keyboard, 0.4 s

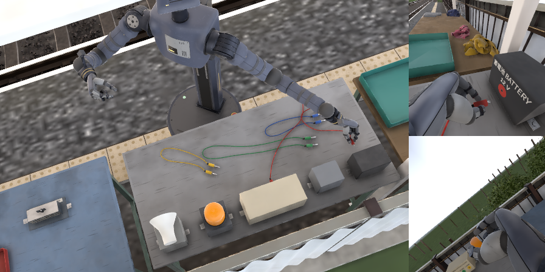R -518 1447 860, 94 12 -31, -28 -20 -94, 13, tips 15 27 125, 15 66 125, 6 44 74, -10 40 66, -22 39 60. L 567 1870 781, 18 78 -60, -96 -1 -30, 1, tips 16 -35 124, 16 -58 125, 7 -45 63, -10 -43 56, -22 -42 51. Base. Camera 1930, -8 91 40, 100 9 0

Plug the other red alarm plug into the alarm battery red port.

R> x1 L> d24 f10 s17 q1 x1 index 0 -1 1
